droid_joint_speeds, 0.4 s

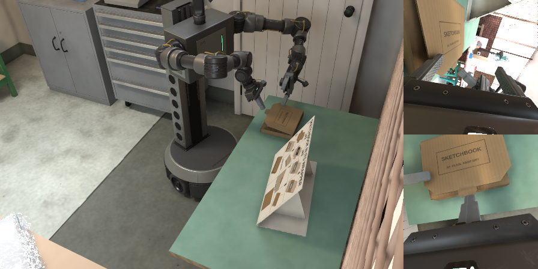R joints 105 6 -106 119 -71 -24 1, 501 -12 843, 47 18 -87, 36 -93 0, 0. L joints 76 52 -103 113 5 6 -19, 545 99 874, 35 -91 -20, 7 -19 98, 109. Torso joints 598. Base. Camera 1519 -1311 2062, -58 50 -65, 69 72 -6

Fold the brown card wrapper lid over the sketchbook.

[0.00, -0.03, 0.00, -0.01, -0.01, 0.00, 0.03, 1.00, 0.00, 0.00, 0.00, 0.00, 0.00, 0.00, 0.00, 0.00, 0.000, 0.000, 0.000, 0.000]
